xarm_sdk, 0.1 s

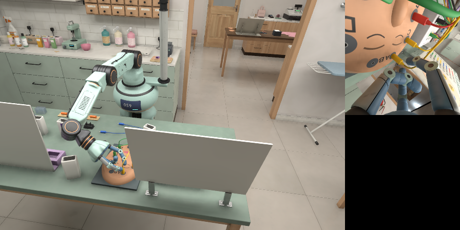R 717 150 78, 14 82 -55, 14 53 83, 26, tips 0 28 101, 16 8 146, -15 8 146. Base. Camera 1332 417 755, -84 -8 -54, -12 99 4
arm.set_servo_cartesian([717.1, 150.4, 78.3, 123.5, -2.3, 168.5])
arm.set_gripper_position(154)
arm.move_thumb(0.0, 27.9, 100.8)
arm.move_index(15.5, 8.4, 146.4)
arm.move_middle(-14.9, 8.4, 146.3)
base.move(0.0, 0.0, 0.0)

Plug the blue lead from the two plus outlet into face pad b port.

arm.set_servo_cartesian([716.5, 149.2, 79.3, 123.5, -2.3, 168.5])
arm.move_thumb(0.0, 27.8, 101.1)
arm.move_index(15.4, 8.8, 145.6)
arm.move_middle(-15.0, 8.8, 145.6)
base.move(-0.1, 0.1, 0.0)
